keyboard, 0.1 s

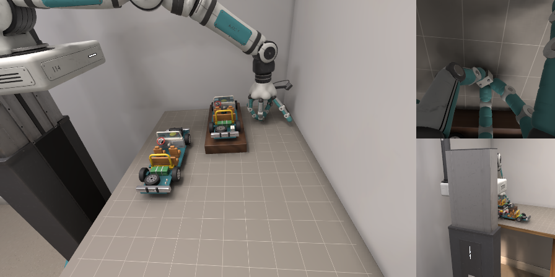R 182 386 725, 0 100 0, -82 0 -58, 13, tips 0 -14 145, 108 -35 134, 9 12 146, -9 12 146, -108 -35 134. Base. Camera 406, -6 55 84, 99 11 0

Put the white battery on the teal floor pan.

> a1 r8 s1 x13 index -1 0 1 little 1 -1 1
